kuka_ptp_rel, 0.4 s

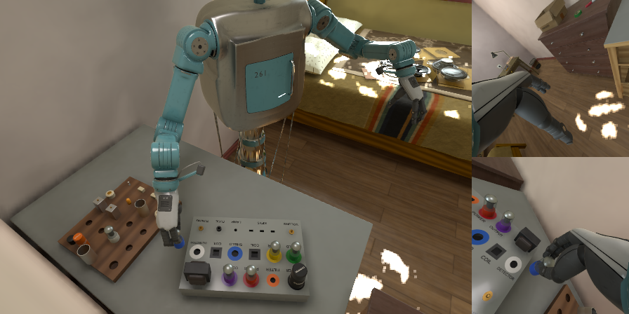R joints 11 29 20 105 16 -85 17, 441 -500 160, 0 -1 -100, 86 -52 1, 19, tips 15 29 124, 25 62 125, 8 64 126. L joints -9 55 18 122 51 -75 17, 396 423 206, 0 0 -100, -100 0 0, 96, tips 15 12 123, 21 -106 124, 4 -106 125. Torso joints 435. Base. Camera 862 -517 816, -64 32 -70, 47 88 -3

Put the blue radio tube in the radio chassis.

R: PTP_REL {A1 8.68, A2 -4.22, A3 -13.16, A4 -1.77, A5 -1.70, A6 -0.37, A7 -1.39}
R: GRIP(4.0)
R: SET_thumb({thumb_x 0.2, thumb_y -2.7, thumb_z 2.5})
R: SET_index({index_x -0.2, index_y 1.0, index_z 0.5})
R: SET_middle({middle_x -0.1, middle_y 1.7, middle_z 1.4})
